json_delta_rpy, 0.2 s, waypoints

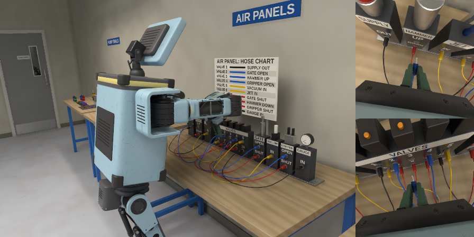R 521 14 988, 36 -1 -93, 0 -100 1, 12. L 522 318 990, 38 1 -93, 2 -100 0, 12. Base. Camera -471 -1133 1471, 51 82 -24, 84 -54 -5

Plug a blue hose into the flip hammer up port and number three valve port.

{"right": {"position": {"x": 24.9, "y": 3.9, "z": -29.1}, "rotation": {"roll": 0.2, "pitch": -0.3, "yaw": 0.4}, "grip": 0.00}, "left": {"position": {"x": 23.8, "y": 1.1, "z": -32.4}, "rotation": {"roll": 0.0, "pitch": -0.5, "yaw": -1.0}, "grip": 0.00}, "base": {"forward": -0.4, "left": 0.1, "turn_left": 0.0}}
